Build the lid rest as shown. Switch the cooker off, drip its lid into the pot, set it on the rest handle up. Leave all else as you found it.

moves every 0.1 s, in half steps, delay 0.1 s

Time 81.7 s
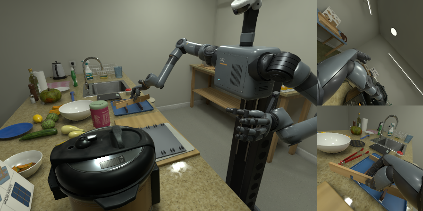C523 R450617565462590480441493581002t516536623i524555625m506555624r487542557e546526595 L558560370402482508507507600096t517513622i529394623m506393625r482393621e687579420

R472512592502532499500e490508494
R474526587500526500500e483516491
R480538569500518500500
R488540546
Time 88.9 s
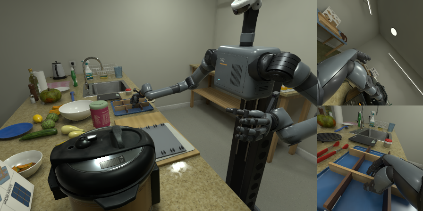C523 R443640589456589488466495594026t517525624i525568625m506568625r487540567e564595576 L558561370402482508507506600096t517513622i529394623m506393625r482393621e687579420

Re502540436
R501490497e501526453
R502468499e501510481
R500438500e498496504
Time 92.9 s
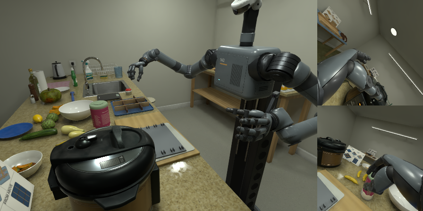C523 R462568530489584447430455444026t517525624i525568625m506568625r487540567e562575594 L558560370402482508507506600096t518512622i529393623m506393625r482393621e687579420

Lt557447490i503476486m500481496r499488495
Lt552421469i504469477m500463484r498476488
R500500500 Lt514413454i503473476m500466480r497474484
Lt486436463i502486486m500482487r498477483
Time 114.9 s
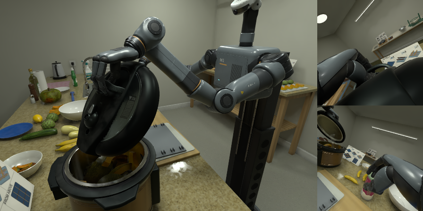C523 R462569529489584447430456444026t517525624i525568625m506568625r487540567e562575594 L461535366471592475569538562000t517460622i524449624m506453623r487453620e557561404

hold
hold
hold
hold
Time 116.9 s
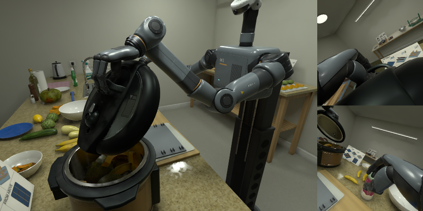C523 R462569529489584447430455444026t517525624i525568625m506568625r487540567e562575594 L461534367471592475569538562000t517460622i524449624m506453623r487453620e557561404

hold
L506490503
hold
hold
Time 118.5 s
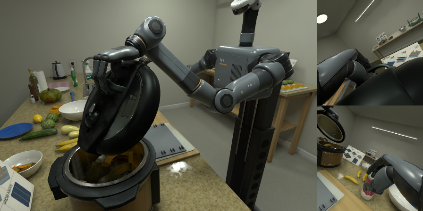C523 R462569529489584447430456444026t517525624i525568625m506568625r487540567e562575594 L461534367471592475569538562000t517460622i524449624m506453623r487453620e557561404

hold
hold
hold
hold
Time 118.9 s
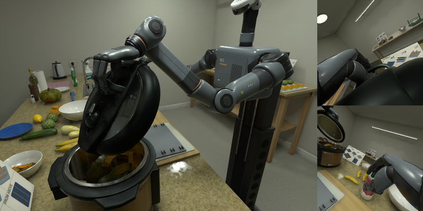C523 R462569529489584447430456444026t517525624i525568625m506568625r487540567e562575594 L461534367471592475569538562000t517460622i524449624m506453623r487453620e557561404

hold
hold
hold
hold
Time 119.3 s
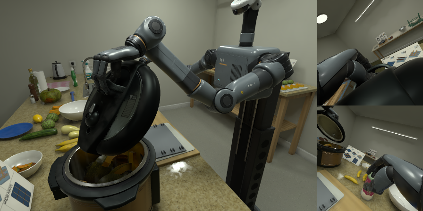C523 R462569529489584447430456444026t517525624i525568625m506568625r487540567e562575594 L461534367471592475569538562000t517460622i524449624m506453623r487453620e557561404

hold
hold
hold
hold
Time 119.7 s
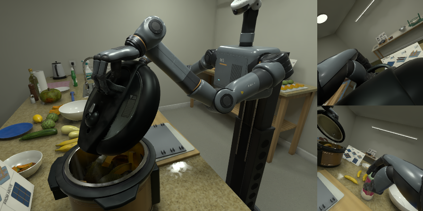C523 R462569529489584447430456444026t517525624i525568625m506568625r487540567e562575594 L461534367471592475569538562000t517460622i524449624m506453623r487453620e557561404

hold
hold
hold
hold
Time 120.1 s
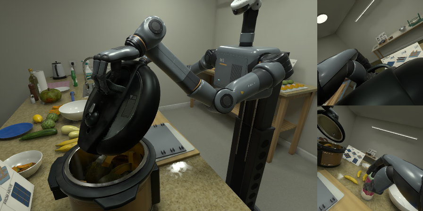C523 R462569529489584447430456444026t517525624i525568625m506568625r487540567e562575594 L461534367471592475569538562000t517460622i524449624m506453623r487453620e557561404

hold
hold
hold
hold
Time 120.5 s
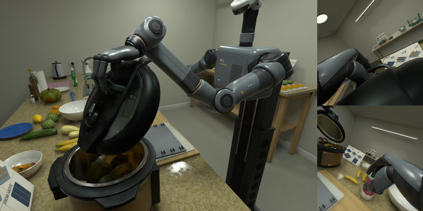C523 R462569529489584447430456444026t517525624i525568625m506568625r487540567e562575594 L461534367471592475569538562000t517460622i524449624m506453623r487453620e557561404

hold
hold
hold
hold
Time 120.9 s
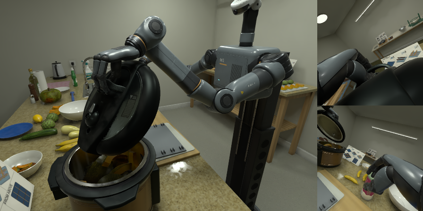C523 R462569529489584447430456444026t517525624i525568625m506568625r487540567e562575594 L461534367471592475569538562000t517460622i524449624m506453623r487453620e557561404

hold
hold
hold
hold
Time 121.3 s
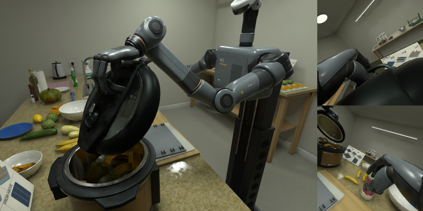C523 R462569529489584447430456444026t517525624i525568625m506568625r487540567e562575594 L461534367471592475569538562000t517460622i524449624m506453623r487453620e557561404

hold
hold
hold
hold
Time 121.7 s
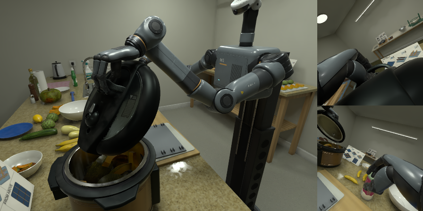C523 R462569529489584447430456444026t517525624i525568625m506568625r487540567e562575594 L461534367471592475569538562000t517460622i524449624m506453623r487453620e557561404

hold
hold
hold
hold
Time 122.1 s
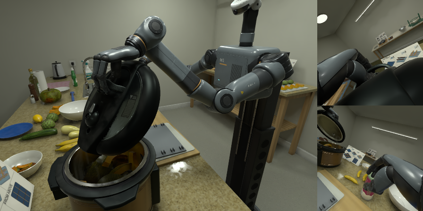C523 R462569529489584447430456444026t517525624i525568625m506568625r487540567e562575594 L461534367471592475569538562000t517460622i524449624m506453623r487453620e557561404

hold
hold
hold
hold
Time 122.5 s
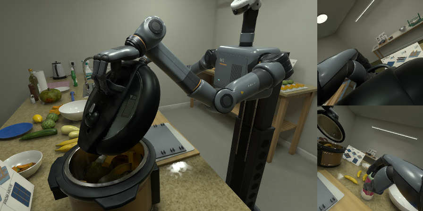C523 R462569529489584447430456444026t517525624i525568625m506568625r487540567e562575594 L461534367471592475569538562000t517460622i524449624m506453623r487453620e557561404

hold
hold
hold
Lt503473487i498522488r500503498
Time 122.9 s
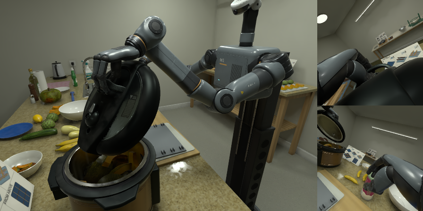C523 R462569529489584447430456444026t517525624i525568625m506568625r487540567e562575594 L461534367471592475569538562000t517460622i524449624m506453623r487453620e557561404

hold
hold
hold
hold
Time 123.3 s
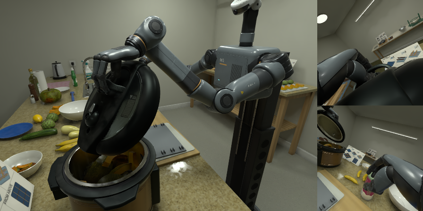C523 R462569529489584447430456444026t517525624i525568625m506568625r487540567e562575594 L461534367471592475569538562000t517460622i524449624m506453623r487452619e557561404

hold
hold
hold
hold
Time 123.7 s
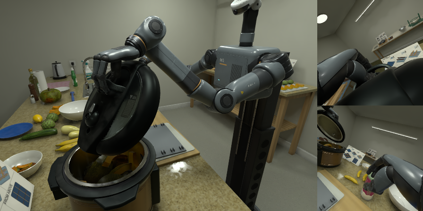C523 R462569529489584447430456444026t517525624i525568625m506568625r487540567e562575594 L461534367471592475569538562000t517460622i524449624m506453623r487452619e557561404

hold
hold
hold
hold
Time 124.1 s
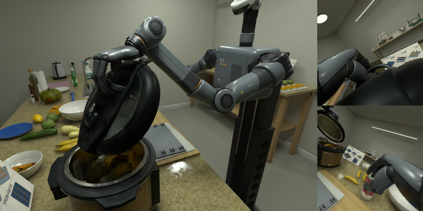C523 R462569529489584447430456444026t517525624i525568625m506568625r487540567e562575594 L461534367471592475569538562000t517460622i524449624m506453623r487452619e557561404

hold
L508494507494500506500
L513496511488502511500
L518500515483502519500
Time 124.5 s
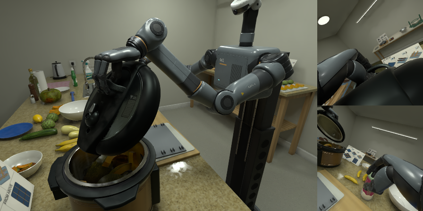C523 R462569529489584447430456444026t517525624i525568625m506568625r487540567e562575594 L462535367467590471568544559000t517460622i524449624m506453623r487452619e558565404

L522502517479502524500r500502499
L523506516478502526500
L521506516477504527500
L519510512477504527500
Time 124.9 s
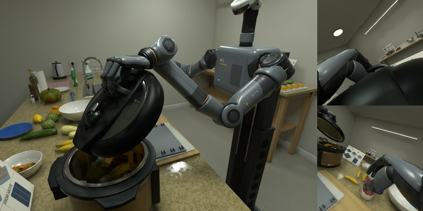C523 R462569529489584447430456444026t517525624i525568625m506568625r487540567e562575594 L465537370450576458558565549000t517460622i524450624m506453622r487452619e568579403

L516510512477502527500t503471486m500507496
L512512509478502526500
L511512507478504526500
L509510504480504521500
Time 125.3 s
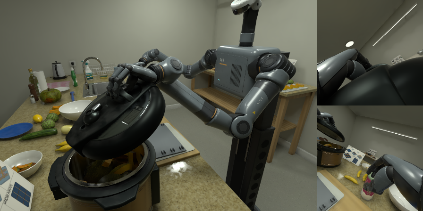C523 R462568529489584447430456444026t517525624i525568625m506568625r487540567e562575594 L466540370437559450545581538000t516460622i524450624m506453622r487452620e576588402

L507504505486502515500
L505498504
L505494504498500504500
L505492504
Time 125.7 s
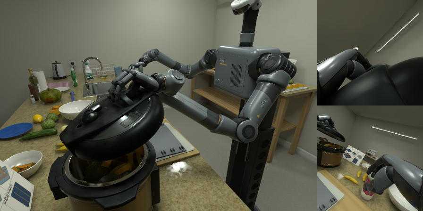C523 R462568529489584447430456444026t517525624i525568625m506568625r487540567e562575594 L467542371431549446538587531000t516461622i524450624m506454622r487452619e582592402

hold
hold
B500500496
B500500488
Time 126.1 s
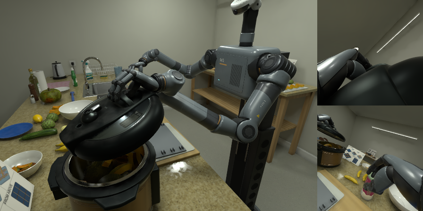C523 R462569529489584447430456444026t517525624i525568625m506568625r487540567e562575594 L467542371431549446538587531000t516461622i524450624m506454622r487452619e582593402

B500500478
L503492510 B500500470
B500500462
R504498507 L503492510 B500500455
